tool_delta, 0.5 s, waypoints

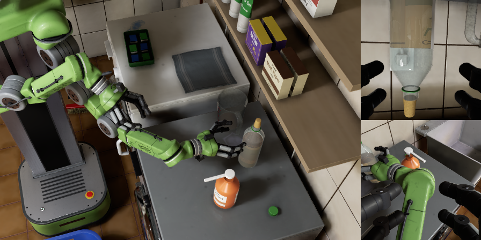R -123 1079 788, 73 58 -38, -46 0 -89, 41, tips 18 -29 147, 18 28 146, -18 28 146, -18 -28 146. L 203 1256 842, 89 21 41, -42 0 91, 85, tips 18 51 147, 18 -50 147, -18 -50 147, -18 50 148. Camera 1449, 0 81 59, 100 -1 0

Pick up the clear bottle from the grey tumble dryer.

R500500500500500500499t500500500i500500500m500500500r500500500 L548484570500500500510t500504500i500495499m500495499r500505499
